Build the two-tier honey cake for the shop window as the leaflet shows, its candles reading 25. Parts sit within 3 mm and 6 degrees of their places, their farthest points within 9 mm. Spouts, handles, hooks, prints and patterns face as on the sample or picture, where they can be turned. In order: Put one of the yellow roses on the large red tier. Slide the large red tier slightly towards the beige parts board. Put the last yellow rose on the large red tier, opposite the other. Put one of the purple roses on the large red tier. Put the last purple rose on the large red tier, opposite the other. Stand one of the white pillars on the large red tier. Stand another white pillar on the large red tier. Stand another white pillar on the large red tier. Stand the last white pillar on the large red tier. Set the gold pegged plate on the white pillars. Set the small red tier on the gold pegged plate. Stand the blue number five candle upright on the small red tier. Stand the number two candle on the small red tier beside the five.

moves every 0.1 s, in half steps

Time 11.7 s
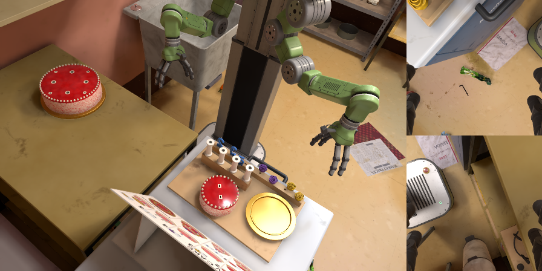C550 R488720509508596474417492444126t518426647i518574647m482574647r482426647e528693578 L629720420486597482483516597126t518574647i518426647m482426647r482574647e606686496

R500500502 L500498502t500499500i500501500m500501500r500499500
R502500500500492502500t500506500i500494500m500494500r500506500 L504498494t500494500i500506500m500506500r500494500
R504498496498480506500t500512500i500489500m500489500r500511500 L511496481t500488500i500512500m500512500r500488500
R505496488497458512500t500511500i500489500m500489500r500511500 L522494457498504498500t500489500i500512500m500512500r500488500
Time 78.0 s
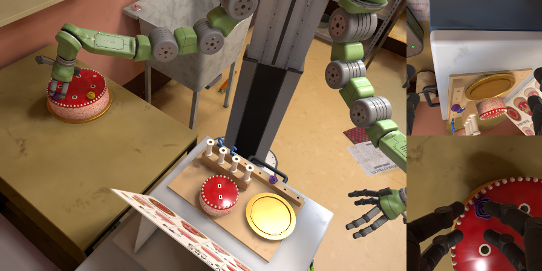C550 R382714473460592496485497599020t519482647i518518647m482518646r482479647e478672500 L639720365442581505457475413126t519574646i518426646m482426646r482574646e654676436

R583478436496478508500
R593492430498476508500r500502500
R593494430498476508500
R593494432496476508500
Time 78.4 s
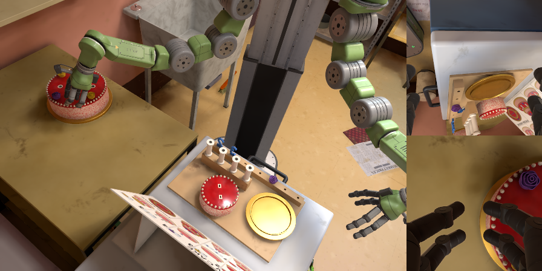C550 R398712461456589489471497596020t519482647i518518647m482518646r482482647e492681498 L639720365442581505457475413126t519574646i518426646m482426646r482574646e654676436

R595494434496474506500
R597494436496474504500
R597494438496474504500
R599494440496474504500
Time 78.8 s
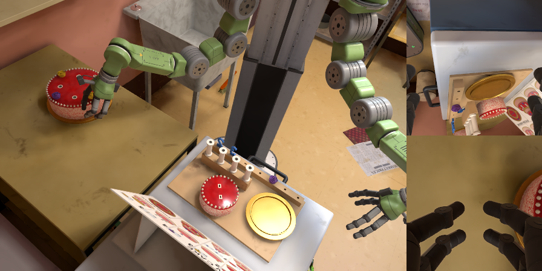C550 R421711446455586477452498588020t519482647i518518647m482518646r482482647e506688499 L639720365442581505457475413126t519574646i518426646m482426646r482574646e654676436

R602494441496474504500
R602494443496474502500
R602494445496474502500
R602492449496474502500
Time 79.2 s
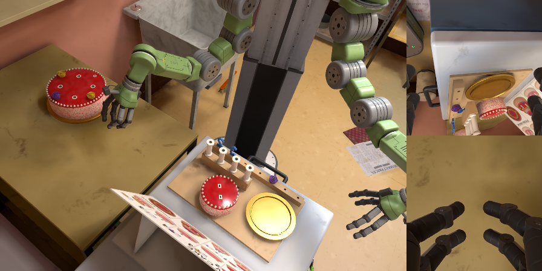C550 R442709434457584468437498578020t519482647i518518647m482518646r482482647e517692500 L639720365442581505457475413126t519574646i518426646m482426646r482574646e654676436

R604494451498474500500
R606494453498474500500
R606494455498472500500
R606494457498472498500
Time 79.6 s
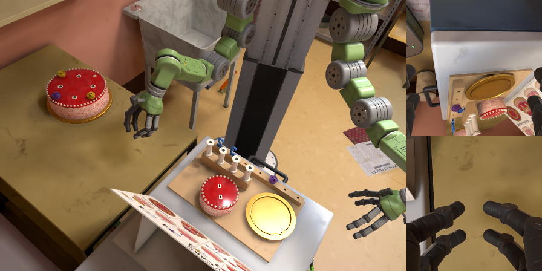C550 R461708425462584460425498566020t519482647i518518647m482518646r482482647e526694503 L639721365442581505457475413126t519574646i518426646m482426646r482574646e654676436

R606494461500474498500e531496511
R606494463500474498500
R607492465500474496500
R609496469502474496500
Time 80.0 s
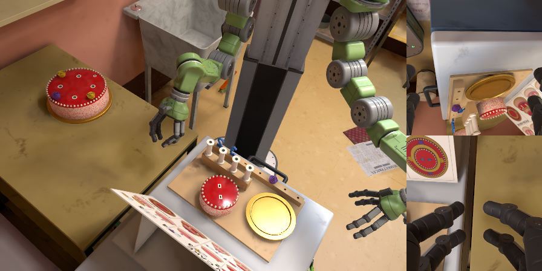C550 R487706416472584454413499550020t519482647i518518647m482518646r482482647e532693505 L640721365442581506457475413126t519574646i518426646m482426646r482574646e654675436

R609492471502474496500
R609494473502474496500
R611492475502474496500
R611492477504474496500
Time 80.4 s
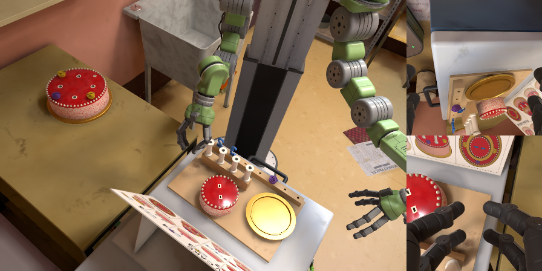C550 R510705410482585451406499533020t519482647i518518647m482518646r482482647e536692505 L640721365442581505457475413126t519574646i518426646m482426646r482574646e654675436

R611492479504474496500
R609496483506472496500
R611498485506474496500
R612498487506474498500
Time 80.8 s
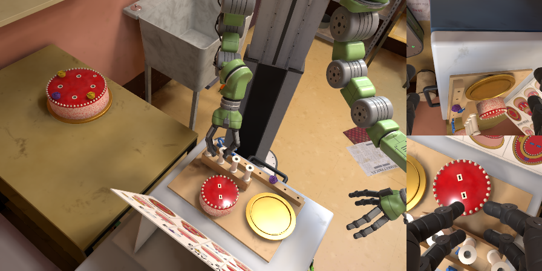C550 R534705407493588453401500515020t519482647i518518647m482518646r482482647e539691502 L640721365442581505457475413126t519574646i518426646m482426646r482574646e654675436

R612498489508474498500
R612500493508474498500
R612502493508476498500
R610512495510476498500
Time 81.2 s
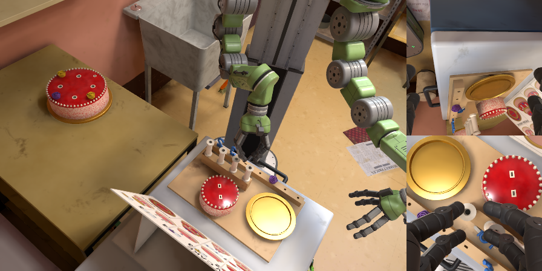C550 R558705405501591458400500497020t519482647i518518647m482518646r482482647e544688497 L640721365442581505457475413126t519574646i518426646m482426646r482574646e654675436

R608522497510476500500
R602542501510478500500
R590558502508480500500
R570568503506484500500
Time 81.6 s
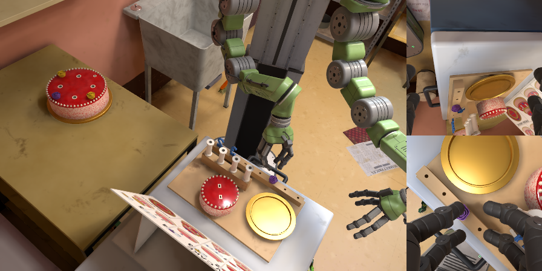C550 R579715405506593465402499482020t519482647i518518647m482518646r482482647e550688493 L640721365442581505457475413126t519574646i518426646m482426646r482574646e654675436

R548570504504488500500
R524562505
R508542502
R500522502
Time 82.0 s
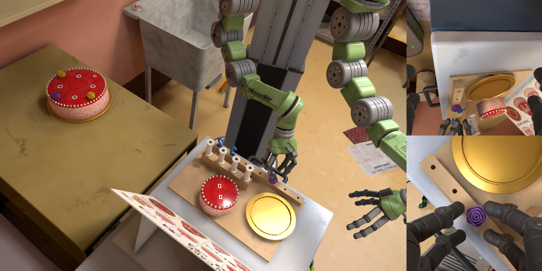C550 R584726405507594467402499478020t519482647i518518647m482518646r482482647e551692493 L640721365442581505457475413126t519574646i518426646m482426646r482574646e654675436

hold
hold
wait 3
R496500504
R494500504
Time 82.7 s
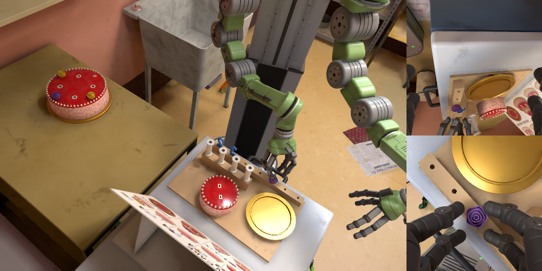C550 R584727405507594466402500478020t519482647i518518647m482518646r482482647e551693494 L640721365442581505457475413126t519574646i518426646m482426646r482574646e654675436

hold
hold
hold
R500506502
R498516500
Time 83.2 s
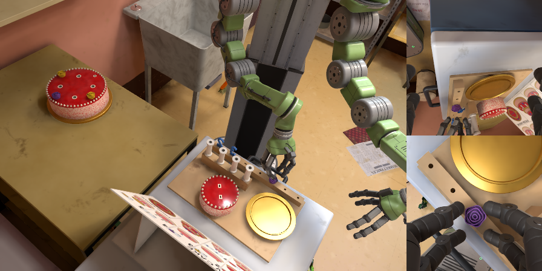C550 R584727405507594466402500478020t519482647i518518647m482518646r482482647e551693494 L640721365442581505457475413126t519574646i518426646m482426646r482574646e654675436

R498526500
R498530502t500503500i500497500m500498500r500503500
R498528502t500505500i500495500m500495500r500505500
R498522504t500505500r500505500
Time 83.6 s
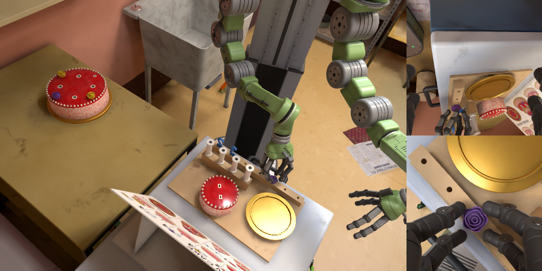C550 R584733405507594467402500478015t519485647i518516647m482517647r482484647e551695495 L640721365442581505457475413126t519574646i518426646m482426646r482574646e654675436

Rt500505500i500495500m500495500r500505500
Rt500505500i500495500m500495500r500505500
R498500502t500505500i500495500m500495500r500505500
Rt500505500i500495500m500495500r500505500
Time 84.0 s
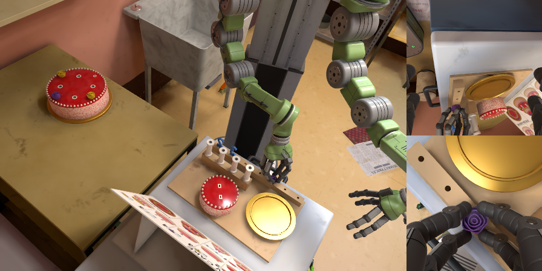C550 R583735405507594466402500478003t519491647i518510647m482511647r482490647e550696495 L640721365442581505457475413126t519574646i518426646m482426646r482574646e654675436

Rt500505500i500495500m500495500r500505500
Ri500499500m500495500r500506500
Rt500503498i500494497m500495498r500506497
Rt500506496i500488494m500490495r500511494
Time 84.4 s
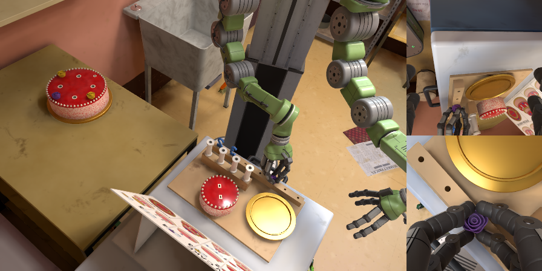C550 R583734405507594466402500478000t519494647i518510648m482509647r482492648e550696495 L640721365442581505457475413126t519574646i518426646m482426646r482574646e654675436

Rt500509494i500483491m500485492r500515491
Rt500507496i500486493m500489494r500512493
R500492502t499505498i500489495m500492496r500509496
R500482502t499505498
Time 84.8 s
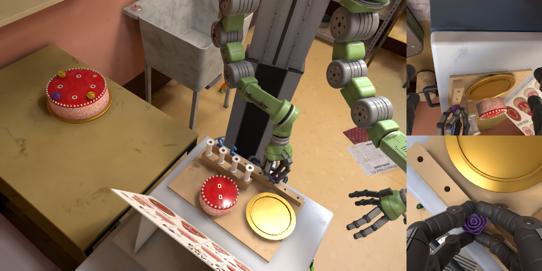C550 R583735405507594466402500478000t519495646i518508647m482507645r482493646e550696495 L640721365442581505457475413126t519574646i518426646m482426646r482574646e654675436

R498468502
R498462504
R498466504
R498476502
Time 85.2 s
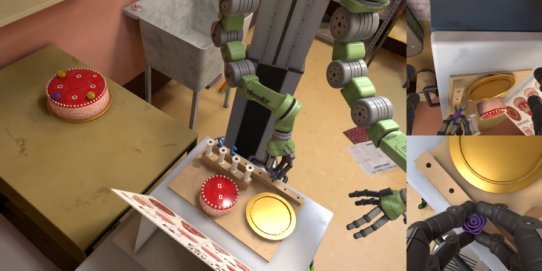C550 R583728405507594466402500478000t519495646i518508647m482507645r482493646e551693494 L640721365442581505457475413126t519574646i518426646m482426646r482574646e654675436

R498486502
hold
hold
R492486502
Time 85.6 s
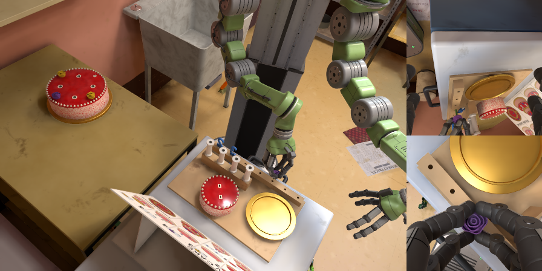C550 R583726405507594466402500478000t519495646i518508647m482507645r482493646e551693494 L640721365442581505457475413126t519574646i518426646m482426646r482574646e654675436

R482472503498504500500
R466450502496508498500
R454432502496510498500
R444416504496512498500
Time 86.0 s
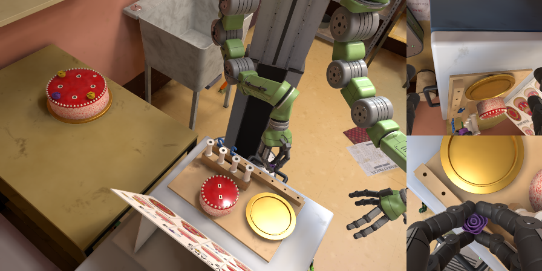C550 R576715405506593464401500484000t519495646i518508647m482507645r482493646e549690494 L640721365442581505457475413126t519574646i518426646m482426646r482574646e654675436

R436412505494514498500t499507497i500487494m500490496r500512495
R422420507494518500500t499508496i500485493m500489495r500513494
R408438508492520500500m500488495r500514494
R396466513492524500500m500488494
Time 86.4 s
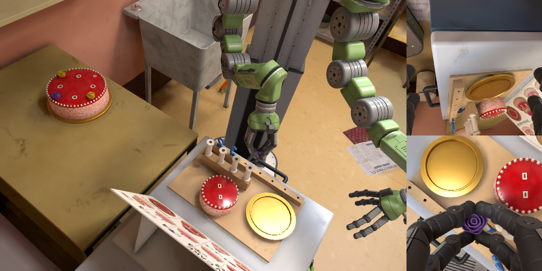C550 R559700405502591458400501496000t519495646i518509647m482507646r482493646e546685495 L640721365442581506457475413126t519574646i518426646m482426646r482574646e654675436

R389486515492526500500
R385498519492528500500
R385500521492528500500
R387502525492528502500
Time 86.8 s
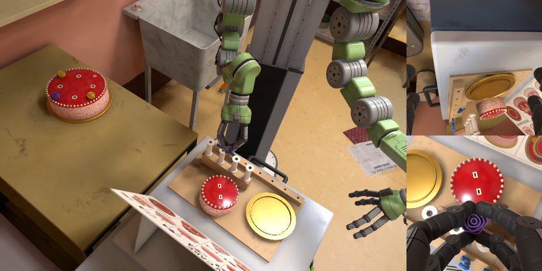C550 R535699409494588453401502516000t519495646i518508647m482507646r482493646e540688501 L640721365442581505457475413126t519574646i518426646m482426646r482574646e654675436

R389502527492530502500
R391504531494530504500
R391504535494530504500
R392504537494530504500
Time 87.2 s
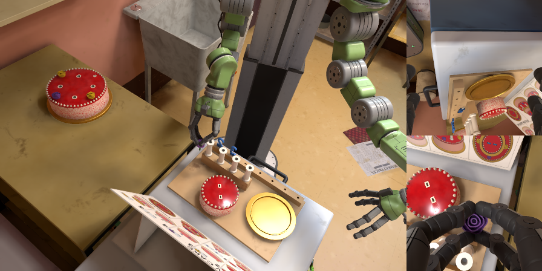C550 R515700414484586451406502533000t519495646i518508647m482507646r482493646e537691506 L640721365442581505457475413126t519574646i518426646m482426646r482574646e654675436

R392504541496530502500
R392504545498530502500
R396506549498530502500
R398506553498530504500
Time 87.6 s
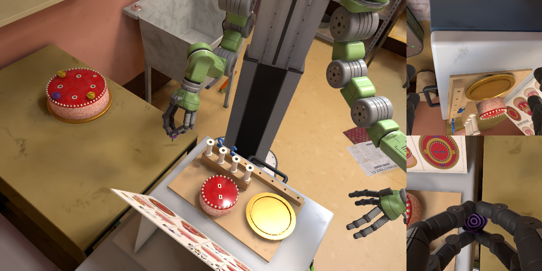C550 R490701423472584454416502555000t519495646i518508647m482507646r482493646e535692509 L640721365442581505457475413126t519574646i518426646m482426646r482574646e654675436

R400504556498532504500
R402504558500532502500
R403504562502530502500
R405504566502530502500
